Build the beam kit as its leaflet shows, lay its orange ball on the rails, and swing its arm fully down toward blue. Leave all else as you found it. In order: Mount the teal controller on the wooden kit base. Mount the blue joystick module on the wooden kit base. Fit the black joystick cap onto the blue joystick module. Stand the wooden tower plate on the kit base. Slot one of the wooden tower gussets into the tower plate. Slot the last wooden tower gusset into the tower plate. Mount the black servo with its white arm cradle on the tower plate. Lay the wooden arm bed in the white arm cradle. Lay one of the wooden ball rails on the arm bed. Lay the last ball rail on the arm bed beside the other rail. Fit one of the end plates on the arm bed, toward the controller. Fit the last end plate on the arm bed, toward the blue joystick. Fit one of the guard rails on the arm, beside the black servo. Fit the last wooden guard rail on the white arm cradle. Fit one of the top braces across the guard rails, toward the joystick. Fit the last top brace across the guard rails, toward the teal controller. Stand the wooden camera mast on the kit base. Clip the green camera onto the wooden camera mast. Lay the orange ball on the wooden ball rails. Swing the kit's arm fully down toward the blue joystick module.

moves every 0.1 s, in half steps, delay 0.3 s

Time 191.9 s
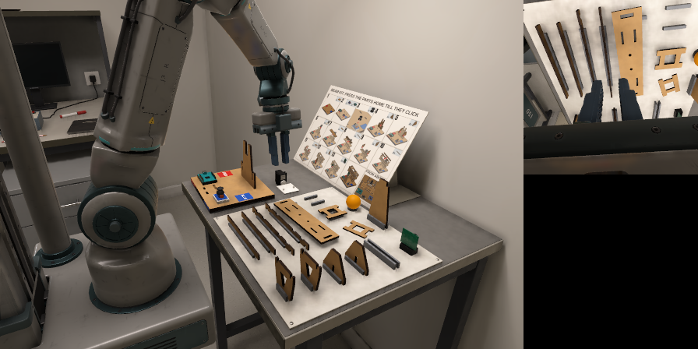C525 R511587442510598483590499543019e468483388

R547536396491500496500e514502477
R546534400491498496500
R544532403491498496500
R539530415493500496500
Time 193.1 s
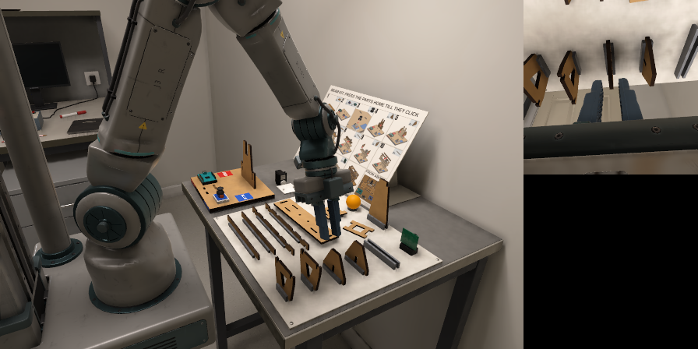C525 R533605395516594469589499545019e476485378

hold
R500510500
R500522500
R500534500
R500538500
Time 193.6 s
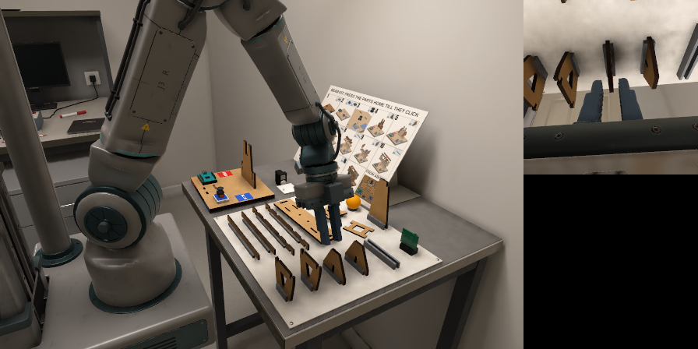C525 R533607395517593469589499545019e478486379

R498538500
R498532500
R500524500
R500516500
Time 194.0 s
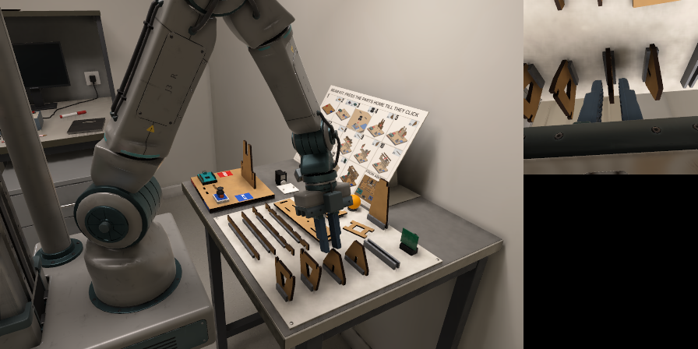C525 R533614395517593469589499545019e483489380

R500508500
R500502500
hold
hold
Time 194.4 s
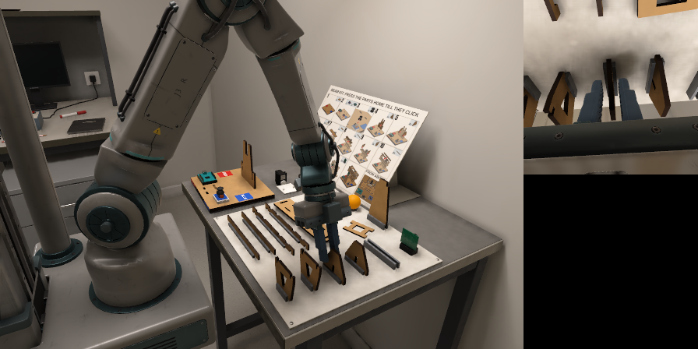C525 R533618395517593469589499545019e486490381

R500500500500500502482
hold
R500500500500500500500
hold
hold
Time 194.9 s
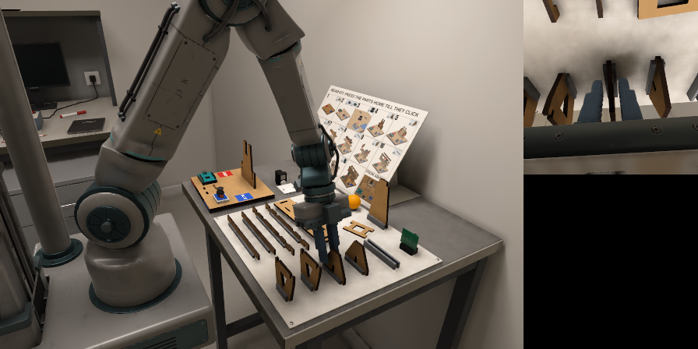C525 R533618395516594468589500545005e487491381

hold
R500490500500498500500
R500474502500496500500
R492464517500488500500
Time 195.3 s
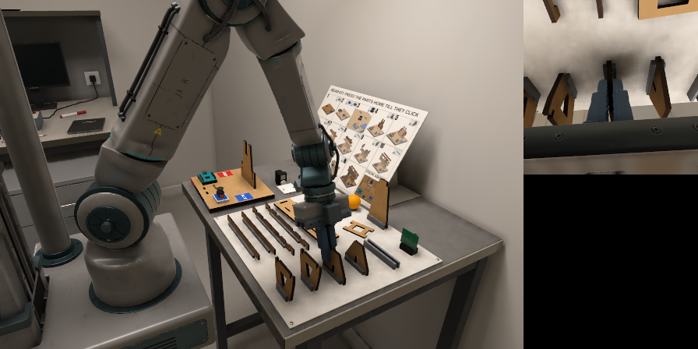C525 R533618395516593469589499545005e486491381

R479468544500476500500
R465474570500464500500
R459480585500460500500e472488516
R457482586500458500500
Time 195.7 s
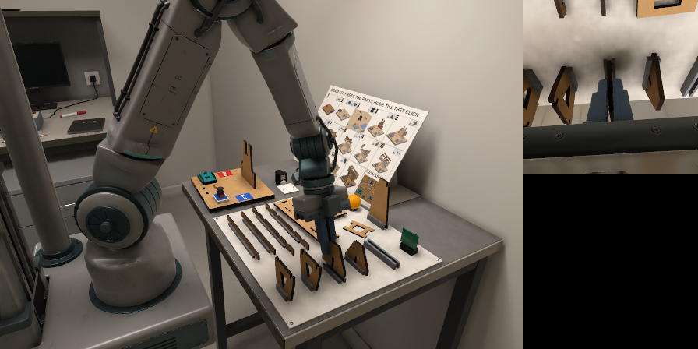C525 R531613399519593470585499552005e481488381

R457484586500458500500
R456482588500458500500
R454482588500458500500
R456482588502458500500
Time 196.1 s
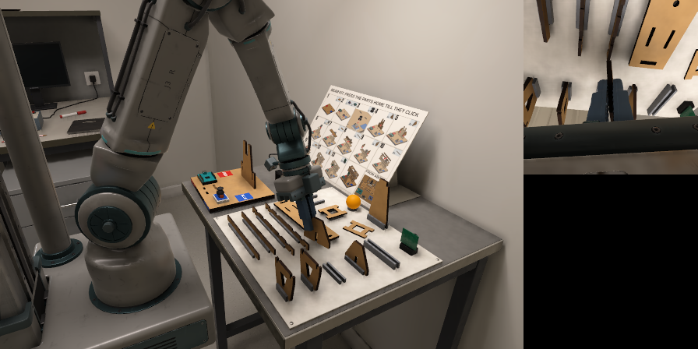C525 R523609416527593476567500574005e475486385

R456484588502458500500
R456482588500458500500
R454482588500458500500
R454482588500458500500
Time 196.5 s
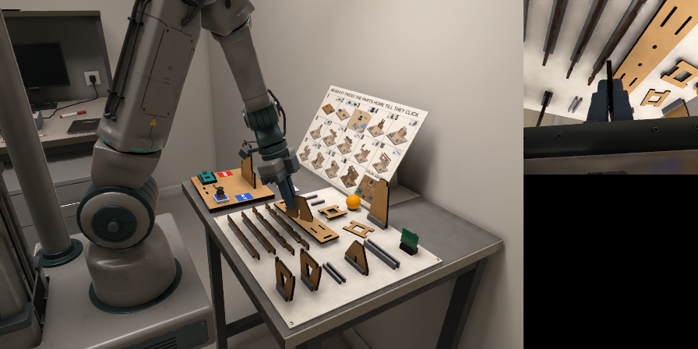C525 R514605433533593485543499591005e471485389

R454484588502458500500
R454484588502458500500e512508519
R454482590502458500500
R454482588500458500500
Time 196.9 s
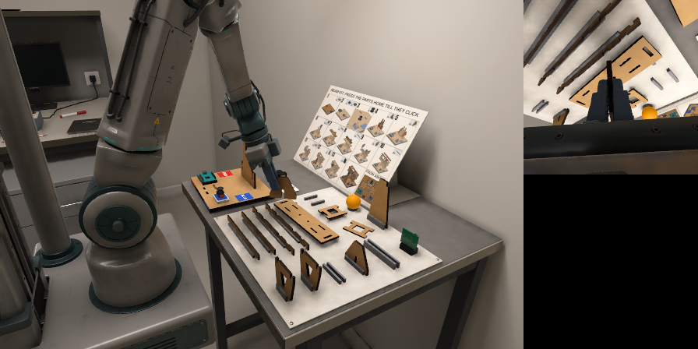C525 R505602451536593495514500599005e471485393

R454482588500458500500
R455484586500460500500
R459486579500462500500
R466492566500468500500
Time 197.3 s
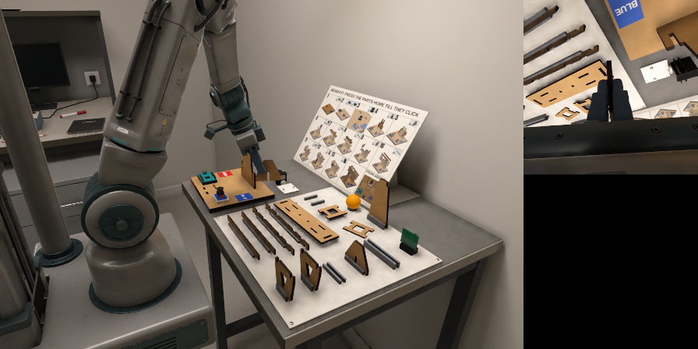C525 R495598469536593506485500599005e474487398

R474502549502472500500
R484512531502482500500
R492520515
R497518503500498500500
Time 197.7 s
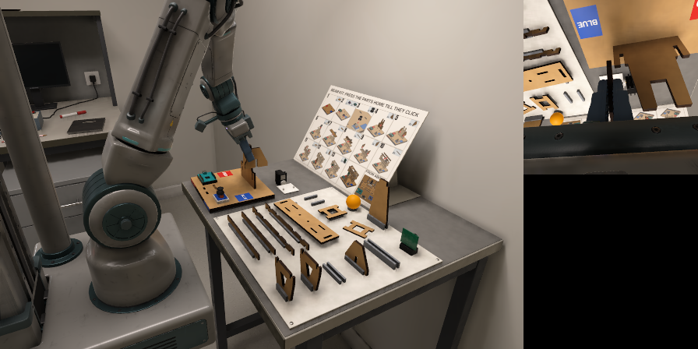C525 R488597483534593514463500593005e477490404

hold
hold
hold
hold
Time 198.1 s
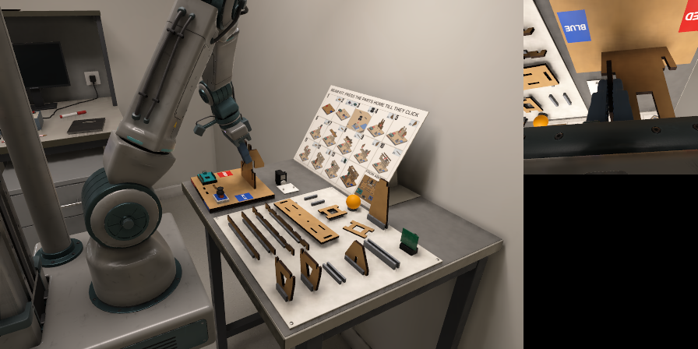C525 R487600485533593515459500591005e478492406

R500500500
R500504500
R500508500
R500510498500500502500
R500510498
R500510498
